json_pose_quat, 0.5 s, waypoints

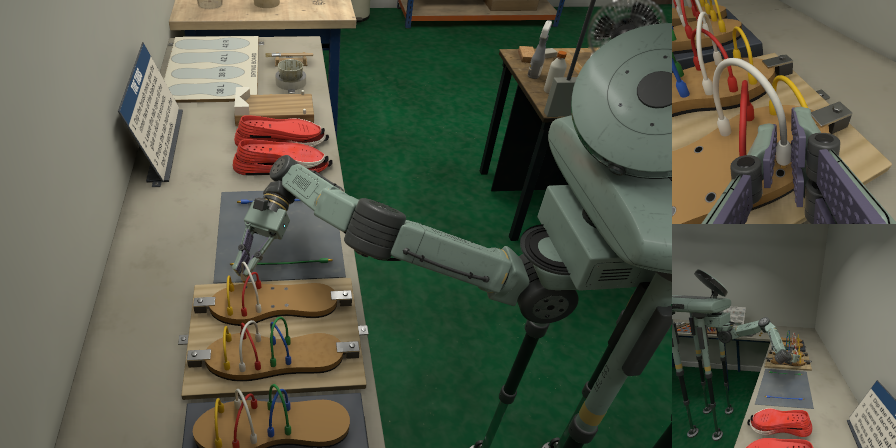R 816 -174 88, 44 79 -42, 88 -48 1, 11. Base. Camera 736 752 1027, -9 -74 -66, -99 10 3
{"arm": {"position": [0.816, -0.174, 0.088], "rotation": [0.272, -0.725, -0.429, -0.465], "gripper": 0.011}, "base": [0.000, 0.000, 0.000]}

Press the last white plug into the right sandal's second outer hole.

{"arm": {"position": [0.814, -0.171, 0.081], "rotation": [0.271, -0.725, -0.431, -0.464], "gripper": 0.000}}
